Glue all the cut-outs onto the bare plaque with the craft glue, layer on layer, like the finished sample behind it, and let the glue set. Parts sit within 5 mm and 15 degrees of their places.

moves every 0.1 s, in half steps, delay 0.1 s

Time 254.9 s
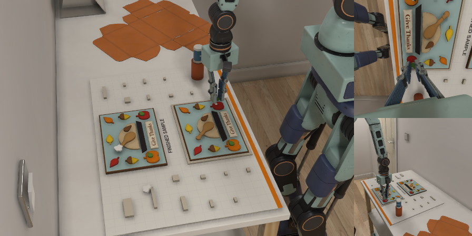C541 R531738550500600500410500457014e555583552

R500522500
R500520500500498500500
R501512502
hold
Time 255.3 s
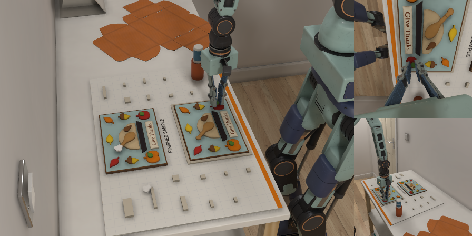C541 R531742550500600500410500456014e552586552

R500500500500500500510
R500500500500500500507
hold
hold
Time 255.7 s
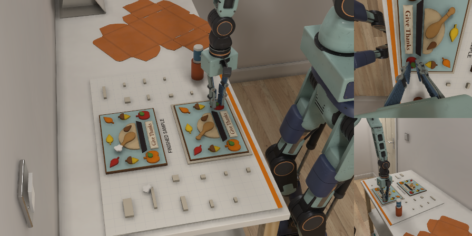C541 R531743551500600500410500456022e551587552

hold
hold
R499494498
R500482500
R501458502
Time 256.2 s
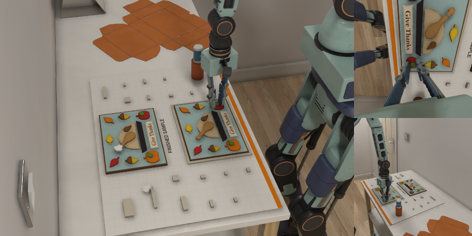C541 R531743551500600500410500456021e552586552

R501438504500504500500
R495426514500520500500
R491422529500540500525
R483422552500566500500e563458510
